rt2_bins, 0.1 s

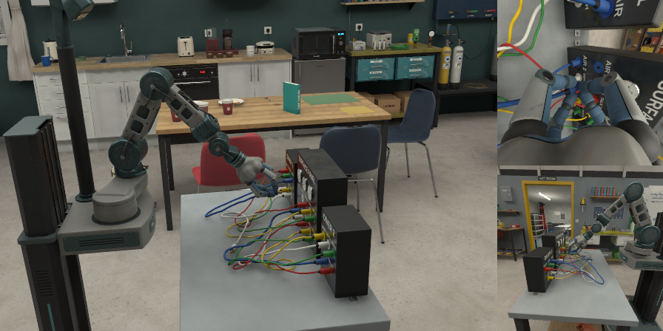R 600 107 158, 72 -1 -70, 50 -70 52, 12, tips 0 -21 155, 10 0 150, 0 9 150, -21 0 155. Base. Camera 348 -1524 862, 9 93 -35, 99 -11 -3

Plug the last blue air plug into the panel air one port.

0 136 130 126 129 124 129 255 128 128 128 128 128 128 128 128 128 128 128 128 128 128 128
